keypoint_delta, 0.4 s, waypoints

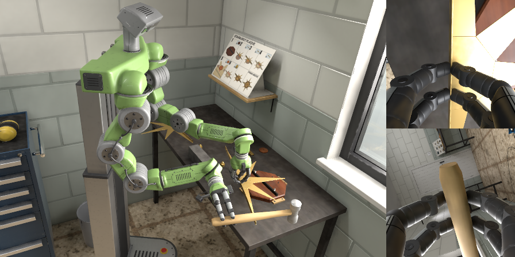R 158 806 829, 20 12 -97, 26 95 17, 17, tips 18 -9 146, 18 24 146, -18 32 146, -18 -2 143. L 262 932 1218, 7 99 14, 98 -9 17, 0, tips 19 5 146, 18 -6 146, -18 -6 145, -18 5 145. Base. Camera 1864, 2 48 88, 100 -5 0

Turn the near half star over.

R499498500504514504498484499t502533479i497454473m498445467r497529480 L498502506510501481501501498t500468476i500546461m500542464r500459466 B500500500
